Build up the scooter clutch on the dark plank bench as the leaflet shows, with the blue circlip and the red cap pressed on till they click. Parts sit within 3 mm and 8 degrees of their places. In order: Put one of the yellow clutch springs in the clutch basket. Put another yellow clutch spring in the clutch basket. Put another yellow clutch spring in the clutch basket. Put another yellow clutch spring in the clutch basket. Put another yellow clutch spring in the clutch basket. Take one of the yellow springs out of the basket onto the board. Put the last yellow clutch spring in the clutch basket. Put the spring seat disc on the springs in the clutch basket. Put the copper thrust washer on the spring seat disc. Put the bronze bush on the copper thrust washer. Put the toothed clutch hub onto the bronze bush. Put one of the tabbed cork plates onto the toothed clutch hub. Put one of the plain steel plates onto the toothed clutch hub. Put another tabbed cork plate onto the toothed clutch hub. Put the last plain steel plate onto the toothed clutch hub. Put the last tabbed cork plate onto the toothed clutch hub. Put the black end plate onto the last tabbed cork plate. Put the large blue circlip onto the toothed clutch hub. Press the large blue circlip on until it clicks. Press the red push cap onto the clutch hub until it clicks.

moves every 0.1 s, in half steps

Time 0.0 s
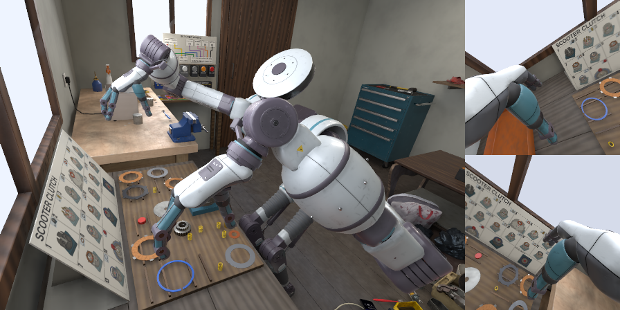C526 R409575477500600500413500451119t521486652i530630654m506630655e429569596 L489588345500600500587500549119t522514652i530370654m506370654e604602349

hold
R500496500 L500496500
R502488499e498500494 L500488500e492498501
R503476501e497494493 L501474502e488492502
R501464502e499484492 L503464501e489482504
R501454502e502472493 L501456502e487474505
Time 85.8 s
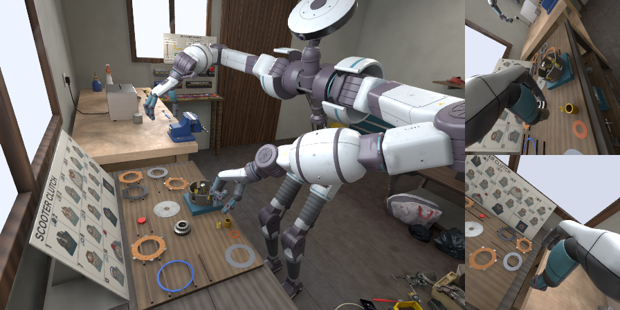C526 R427590531500600500415500447086t522505653i530611655m506612654e481530657 L499633427468591474575508434010t521463653i524421654m508445593e617533360

hold
hold
hold
L500522500
L499546498
L499570498
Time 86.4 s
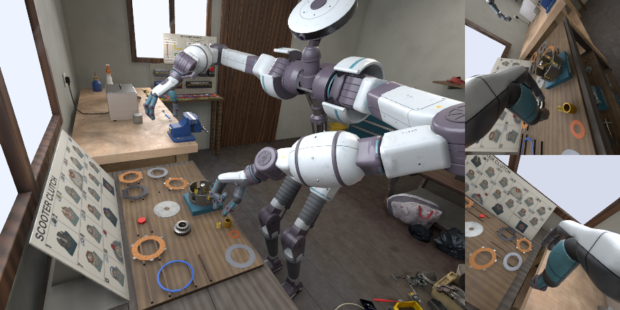C526 R428590531500600500415500447086t522505653i530611655m506612654e481530657 L499637427468591474575508434010t521463653i524421654m508445593e616537360

L497574499501500502500e489554500
L500564500
L500544500
L500520500
hold
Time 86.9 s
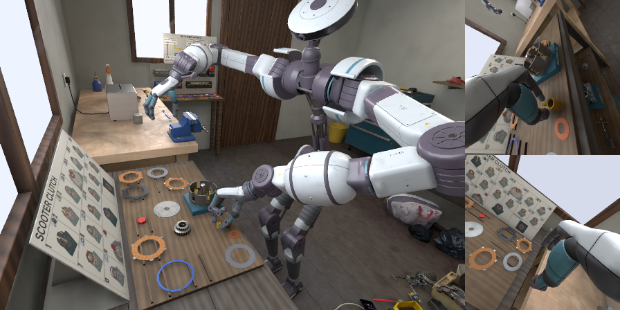C526 R427590531500600500415500447086t522505653i530611655m506612654e481530657 L499651427468591475575508434010t521463653i524421654m508445593e614547360

L500500500
hold
hold
L500502500
L500506500
L500510500
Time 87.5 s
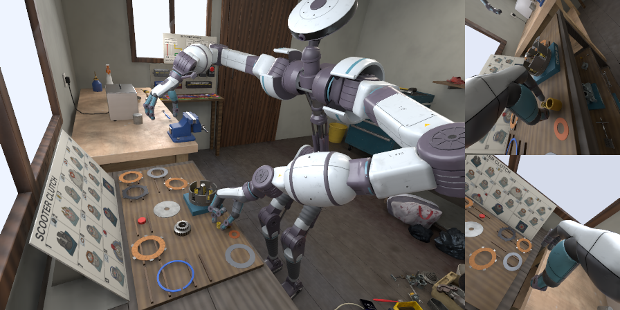C526 R427590531500600500415500447086t522505653i530611655m506612654e481530657 L499651427468591475575509434010t521463653i524421654m508445593e614547361

L500512500
L500512500
L500500500
Lt502501501
hold
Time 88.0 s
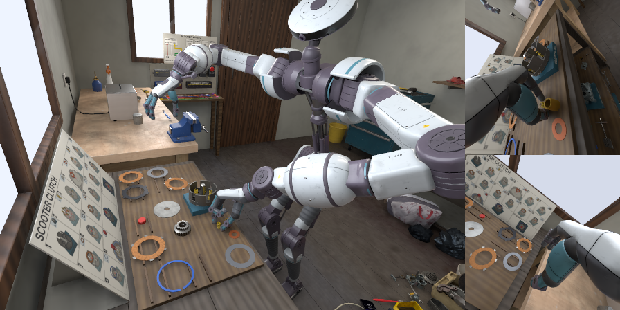C526 R428590531500600500415500447086t522505653i530611655m506612654e481530657 L499652427468591475575508434010t521464653i524421654m508445593e614548361

L499500498
hold
hold
L499498498
L497496497t500498500
L497496497t500494500i500503501
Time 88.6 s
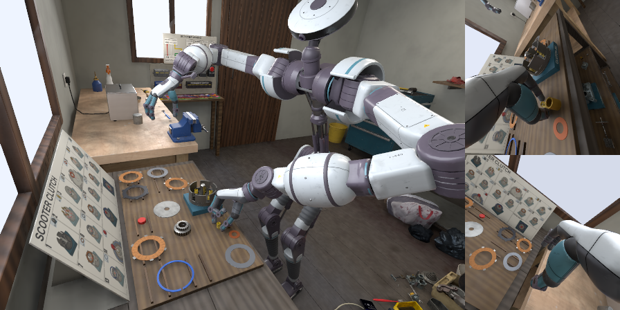C526 R427590531500600500415500447086t522505653i530611655m506612654e481530657 L499652426468591475575509434009t521462653i524421654m508445593e614548361

hold
Li500504500
hold
Lt500495498i501506498m500500498
Lt500499500i500501500m500501500
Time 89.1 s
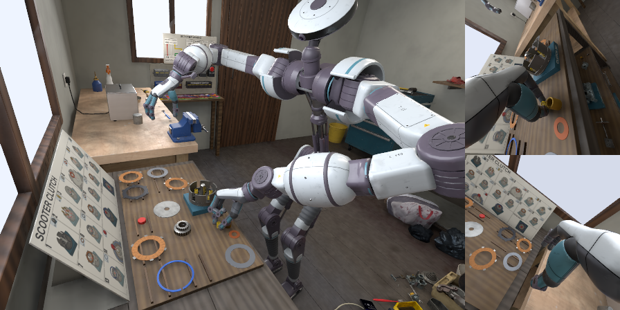C526 R427590531500600500415500447086t522505653i530611655m506612654e481530657 L499652426468591475575509434000t521456653i524426654m508445592e614547361

Lt500497499i500503499m500500499
Lt501494498i501506498m500500496
Lm500501496
Li501505499m500500496
Lt500496499i500503499
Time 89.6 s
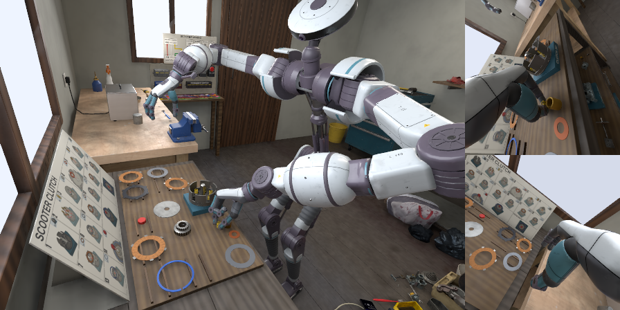C526 R427590531500600500415500447086t522505653i530611655m506612654e481530657 L499652426468591475575509434000t522456652i524426654m508446588e614547361

Lt500499500i500501500m500499500
Lt500501500i500500499m500500502
Li500499500
Lt500501500
Lt500501500i500499500
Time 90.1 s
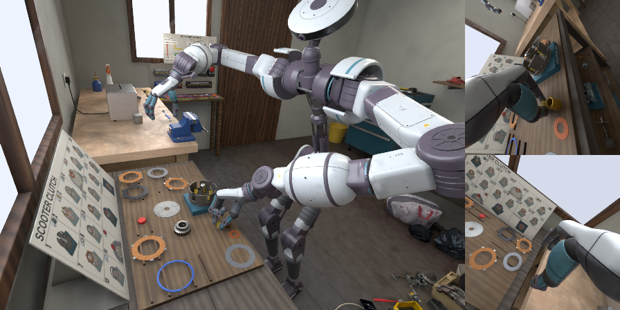C526 R427590531500600500415500447086t522505653i530611655m506612654e481530657 L499652426468591475575509434002t521457653i524425654m508446589e614547361

Lt500503500i499497500
hold
Lt500504500m500500501
Lt500503500i500498500m500500502
Lt500503500m500500502
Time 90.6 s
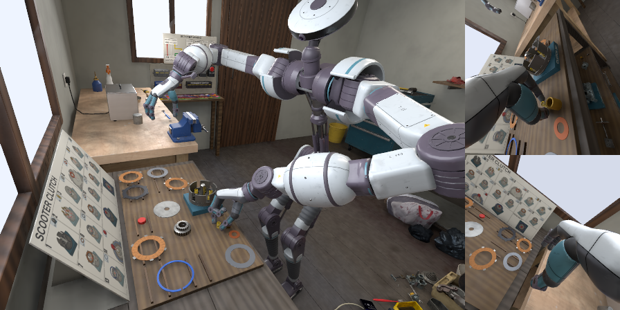C526 R427590531500600500415500447086t522505653i530611655m506612654e481530657 L499652426468591475575509434008t521462653i524422654m509446591e614547361

Lm500500502
hold
Li499499501m500500501
hold
hold
Lt500501501
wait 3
L500478500
L500454500
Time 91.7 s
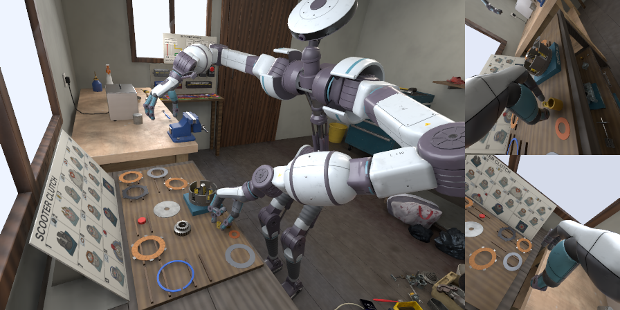C526 R427590531500600500415500447086t522505653i530611655m506612654e481530657 L499649426467591475575509434011t521464654i523420655m509446593e614547360

L500430500
L501424502
L500434500
L500456500
L499480498
